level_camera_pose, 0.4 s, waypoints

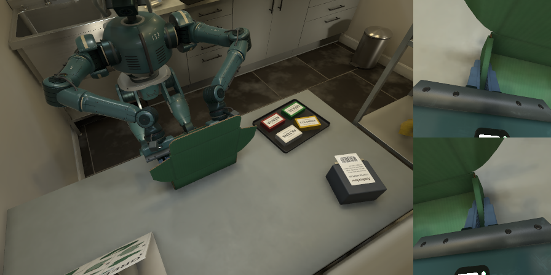R -165 694 433, 25 82 -51, -90 0 -45, 9. L 50 700 540, 25 82 -51, -90 -1 -44, 9. Base. Camera 1542, -4 76 65, 100 5 0
R459674358525582449410500455009 L513675385525582449410499456009 B500500500

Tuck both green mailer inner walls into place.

R462677355525582449411500455008 L516679382525582448411499455008
